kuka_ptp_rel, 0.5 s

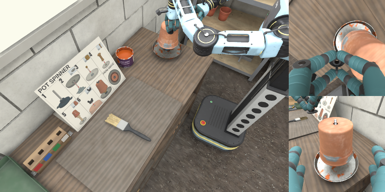R joints 41 59 -65 116 63 -16 88, 509 -67 205, 55 75 -37, 81 -59 0, 112, tips 19 -66 132, 19 66 132, -19 66 131, -19 -66 131. L joints 79 24 -69 76 -104 104 -1, 548 121 253, -1 0 -100, 65 -76 -1, 0, tips 19 6 130, 19 -7 130, -19 -7 130, -19 7 130. Torso joints 800. Base. Camera 271 952 935, 25 -47 -85, -88 -47 -1

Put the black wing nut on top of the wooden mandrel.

R: PTP_REL {A1 -0.19, A2 -0.08, A3 0.22, A4 0.13, A5 -0.45, A6 -0.18, A7 0.37}
R: GRIP(111.2)
L: PTP_REL {A1 4.92, A2 -18.06, A3 -1.26, A4 -21.32, A5 -1.90, A6 -1.69, A7 14.55}
